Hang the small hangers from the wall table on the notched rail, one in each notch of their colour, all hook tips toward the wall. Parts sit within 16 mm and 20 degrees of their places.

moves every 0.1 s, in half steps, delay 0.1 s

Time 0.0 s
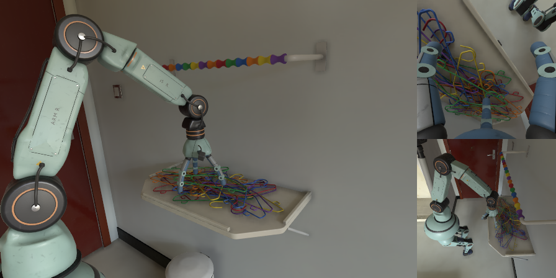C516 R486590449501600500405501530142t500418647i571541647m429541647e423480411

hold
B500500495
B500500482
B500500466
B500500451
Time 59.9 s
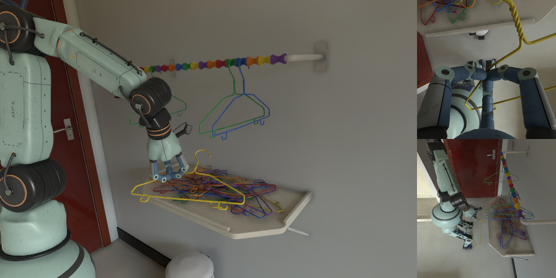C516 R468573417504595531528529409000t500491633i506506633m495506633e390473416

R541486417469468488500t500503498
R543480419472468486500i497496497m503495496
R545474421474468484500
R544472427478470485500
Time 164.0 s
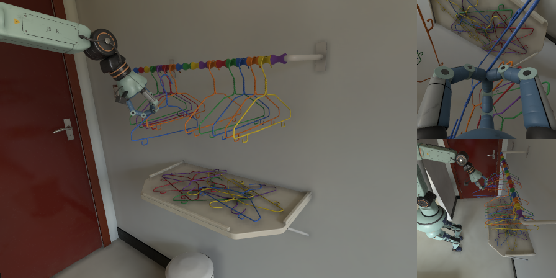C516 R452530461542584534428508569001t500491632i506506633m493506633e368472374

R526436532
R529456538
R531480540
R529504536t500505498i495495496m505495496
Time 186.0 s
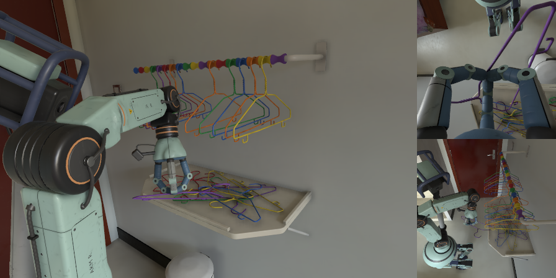C516 R473579402507594468485533593000t500492632i505506633m494506633e441528341

B503468501
B503469500
B502471500
B502472500
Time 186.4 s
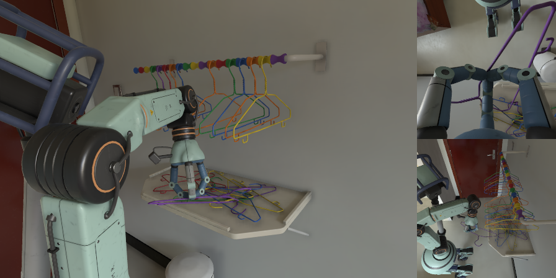C516 R485579394507594468484533593000t500492632i505506633m494506633e453528333

B502474500
B502475500
B502477500
B502479500
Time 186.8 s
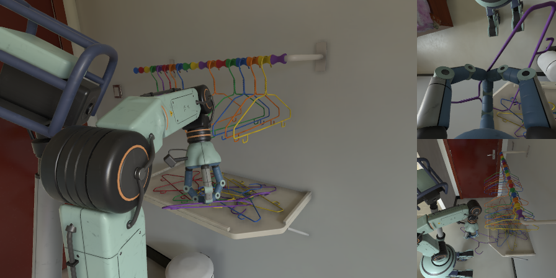C516 R495579388507595468484533593000t500492632i505506633m494506633e463528327

B502481500
B502483500
B501485500
B501487500
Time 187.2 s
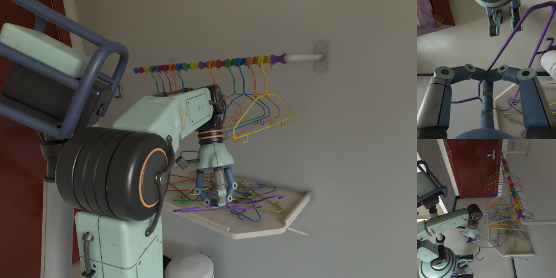C516 R502579384507595468484533593000t500492632i505506633m494506633e470528322

B501489500
B501492500
B500494500
B500496500
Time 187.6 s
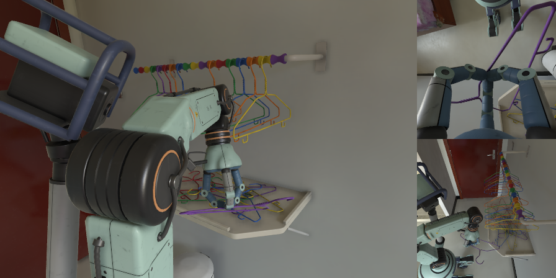C516 R505579381507595468484533593000t500492632i505506633m494506633e474528319

hold
hold
hold
hold
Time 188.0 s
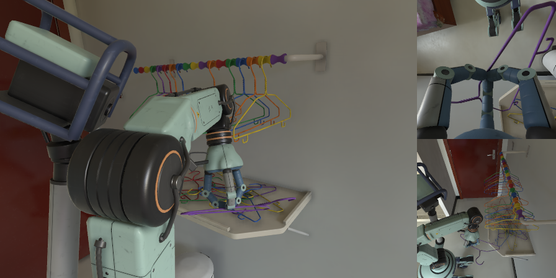C516 R506579381507594468484533593000t500492632i505506633m494506633e475528319

hold
R500496500
R498482498e498484500
R498464498e496466499
R498450498e494456499
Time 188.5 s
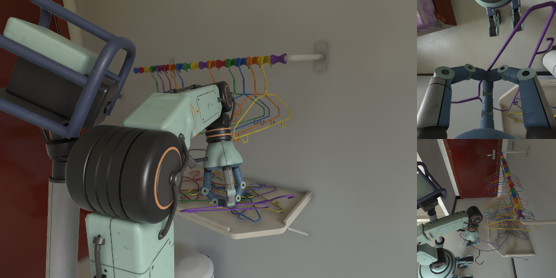C516 R505576381507594468484533593000t500492632i505506633m494506633e475527319

R500446500e494456501
R500450502e494456503
R500460502e494456503
R502468500e492454501
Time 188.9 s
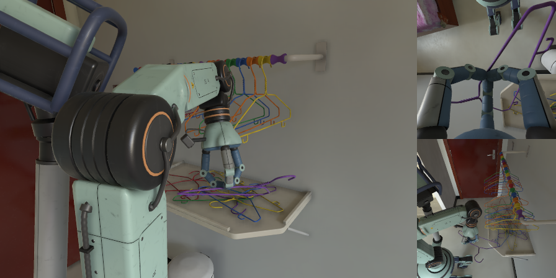C516 R505564381507595468484533593000t500492632i505506633m494506633e474518319

R502482502e494462503
R502494502
hold
R500500500
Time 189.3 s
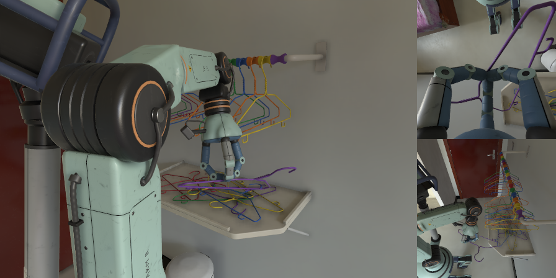C516 R506562381507594468484533593000t500492632i505506633m494506633e473510320

hold
hold
R499496494504494503500t500513490i483488483m516488483
R495494489507488507500t500510493i487490488m512490488
R494492483511482510500t500508495i490492491m510492491
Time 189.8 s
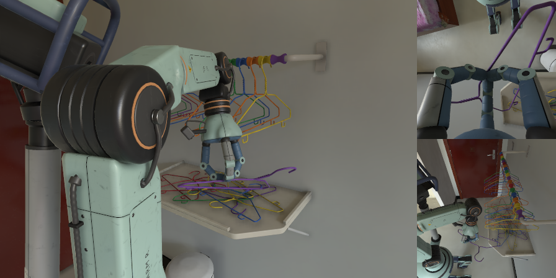C516 R506561381507595469482532593000t500492632i505506633m494506633e472510319

R493488477514476514500t500507496i492493493m508493493
R490484470520468517500t500505497i493494494m506494494
R486484466524464517500i494494495m505495495
R483484463524462519500t500504497i495495495m504495495
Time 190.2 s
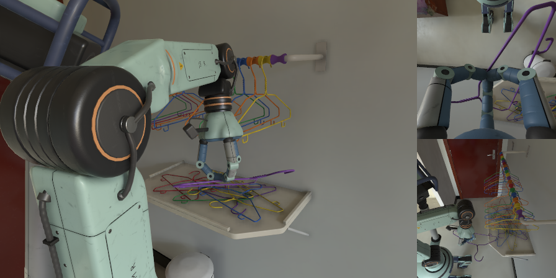C516 R504559376502598481463519591000t500491633i505505633m494506633e467510311

R482486467522462517500t500504498i496495496
R481486473520464513500m504496496
R483488476517468510500t500503498i496496496m503496496
R485490478513474508500
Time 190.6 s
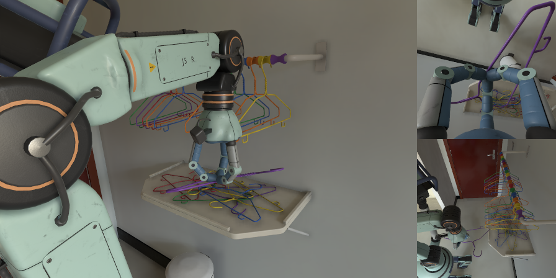C516 R500556369493600497438498578001t500491633i505505633m494506633e454512303

R486494482511478508500
R488494486509482505500i497496497
R491496493508488503500
R497498496
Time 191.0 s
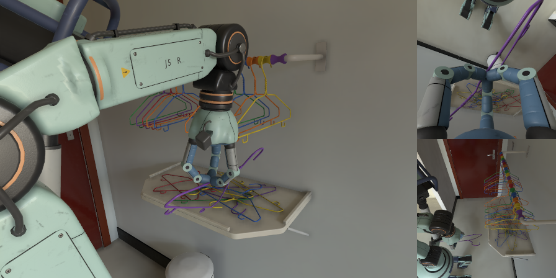C516 R496554366488599505425488565001t500491632i505505633m493506633e445514303

hold
Rm503496497
hold
Rt500505497i495495495m505495495
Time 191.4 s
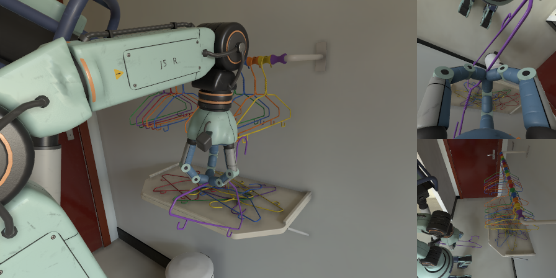C516 R496554365487599506424486563001t500491633i506505633m493506633e444514303

Rt500510493i489491489m512492489
Rt500515488i482488481m519488481
Rt500517487i480486478m521486478
hold
